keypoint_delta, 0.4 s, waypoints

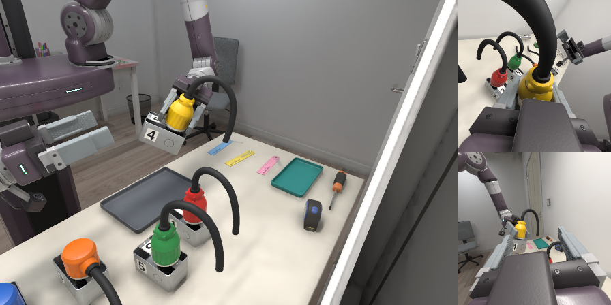R -209 200 405, 77 -21 61, 60 -10 -79, 94. L -103 250 572, -23 36 -90, -91 -41 7, 59. Camera 512, 4 50 87, 100 -7 0

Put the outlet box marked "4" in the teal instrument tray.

R500500500499500500500500500 L461611526499551525489490498
